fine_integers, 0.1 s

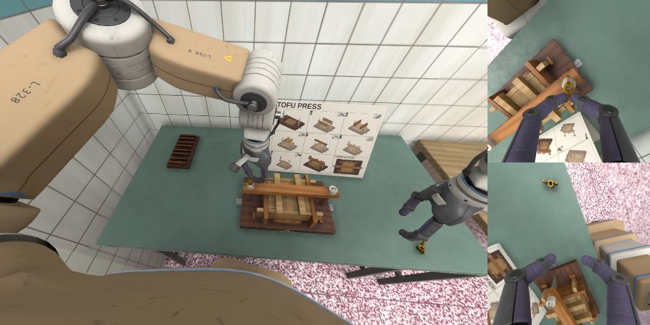R 330 -332 178, 0 0 -100, -96 27 0, 39, tips 0 -28 146, 0 28 147. L 379 59 157, 0 0 -100, 44 90 0, 0, tips 0 8 145, 0 -7 145. Base. Head 14 52. Camera 93 16 596, 60 15 -79, 25 -97 0
32981,-33163,17786,-19028,24985,62,3945,0,-2840,14626,0,2765,14651,37919,5931,15711,7160,30572,-19,0,0,841,14464,0,-659,14461,0,0,0,2480,8998

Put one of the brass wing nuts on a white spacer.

32966,-33168,17783,-19025,24984,68,3902,0,-2825,14624,0,2736,14646,38033,5913,14985,7157,30568,-14,4,0,-315,13927,0,1046,13615,2,5,-2,2477,8998
